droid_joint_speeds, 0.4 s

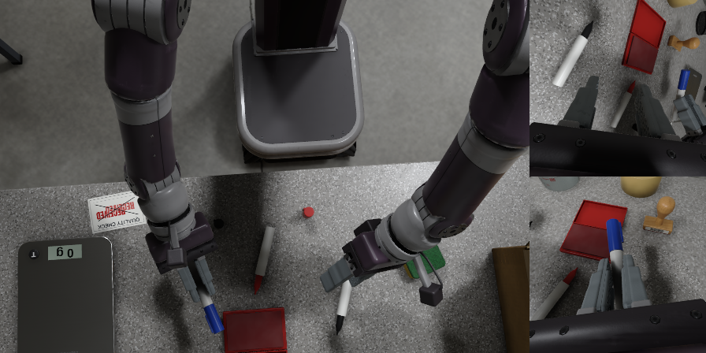R joints 16 34 83 36 129 32 16, 586 -250 100, 77 20 -61, 35 -93 14, 16. L joints -13 65 6 85 111 26 99, 586 -23 117, 40 -51 -76, 7 -81 58, 46. Torso joints 872. Camera 547 -145 968, -15 1 -99, 7 100 0

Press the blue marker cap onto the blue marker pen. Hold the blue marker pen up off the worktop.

[-0.07, 0.21, -0.10, -0.24, 0.57, -0.38, 0.10, 1.00, -0.08, -0.19, 0.44, -0.16, 0.96, -0.17, -1.46, 0.51, 0.000]
